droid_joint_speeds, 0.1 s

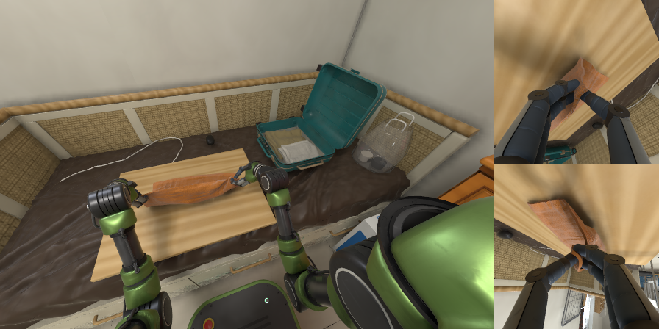R joints 0 2 130 12 -66 -142, 569 -119 144, 42 57 -70, -89 39 -22, 0, tips 0 -4 144, 12 4 146, -12 6 147. L joints 4 12 128 -11 -83 -156, 584 267 151, 36 -7 -93, 83 48 29, 0, tips 0 8 145, 12 -4 146, -12 -6 148. Torso joints 237. Base. Head -18 46. Camera 109 -25 722, 66 -21 -72, -31 -95 0

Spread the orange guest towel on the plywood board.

[-0.05, 0.04, -0.15, -0.17, 0.21, 0.12, 1.00, 0.000, 0.000, 0.000, 0.000, 0.000, 0.000, 0.000, 0.000, 0.000, -0.03, 0.22, -0.37, 0.04, 0.12, -0.02, 1.00, 0.000, 0.000, 0.000, 0.000, 0.000, 0.000, 0.000, 0.000, 0.000, 0.000, 0.000, 0.000, 0.00, 0.00, 0.00]
